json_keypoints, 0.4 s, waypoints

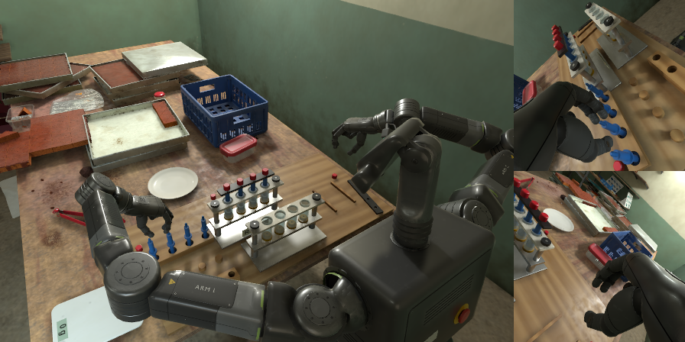R 488 -256 272, 24 13 -96, 85 44 27, 35, tips 15 21 125, 23 72 125, 6 72 125, -10 40 66, -21 39 60. L 566 369 160, 0 -4 -100, 4 100 -4, 25, tips 15 -27 125, 24 -67 125, 6 -67 125, -10 -40 66, -22 -39 60. Base. Camera -122 467 886, 66 -42 -62, -53 -85 1
{"right": {"points": [459.9, -271.5, 387.3, 464.8, -268.0, 264.3, 512.0, -243.4, 279.3], "thumb": [14.6, 21.4, 124.7], "index": [23.5, 71.5, 125.0], "middle": [6.2, 72.0, 125.1], "ring": [-9.8, 39.8, 66.4], "little": [-21.4, 39.3, 59.6]}, "left": {"points": [566.7, 374.5, 280.2, 567.1, 391.5, 159.3, 565.3, 346.9, 161.3], "thumb": [14.7, -27.3, 124.8], "index": [23.6, -67.0, 125.4], "middle": [6.2, -67.0, 125.4], "ring": [-9.9, -40.0, 66.3], "little": [-21.5, -39.2, 59.8]}, "base": [0.0, 0.0, 0.000]}

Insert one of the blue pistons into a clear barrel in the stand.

{"right": {"points": [471.4, -314.9, 386.1, 480.7, -305.4, 263.7, 517.7, -268.3, 281.9], "thumb": [14.5, 21.5, 124.8], "index": [23.5, 71.7, 125.1], "middle": [6.7, 72.5, 125.2], "ring": [-9.9, 39.9, 66.6], "little": [-21.1, 39.4, 59.3]}, "left": {"points": [580.2, 403.8, 238.1, 578.1, 420.6, 117.3, 584.0, 376.5, 119.2], "thumb": [14.8, -26.9, 124.8], "index": [23.1, -65.8, 124.3], "middle": [6.2, -67.1, 125.3], "ring": [-9.9, -40.1, 65.7], "little": [-21.2, -39.4, 59.4]}, "base": [-0.4, -0.7, -0.001]}
